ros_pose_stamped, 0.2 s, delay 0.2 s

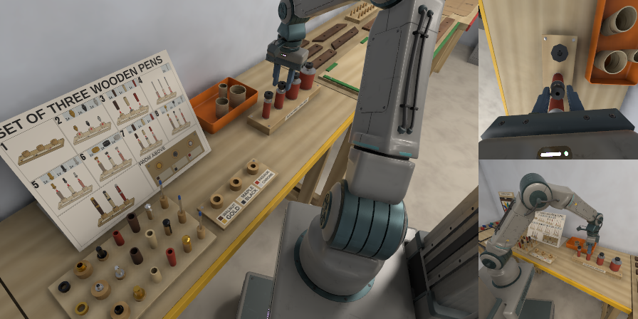R 250 -513 979, 0 -1 -100, 95 -31 0, 33. Base. Camera 217 312 1495, 12 -67 -73, -97 -23 5
pose: {position: {x: 0.2498, y: -0.5128, z: 0.9793}, orientation: {x: 0.811, y: 0.586, z: -0.002, w: 0.002}}
gripper: {position: 0.0330}
base: {forward: 0.0000, left: 0.0000, turn_left: 0.000}

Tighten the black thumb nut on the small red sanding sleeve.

pose: {position: {x: 0.2492, y: -0.5136, z: 0.9794}, orientation: {x: 0.662, y: 0.750, z: 0.000, w: 0.002}}
gripper: {position: 0.0000}
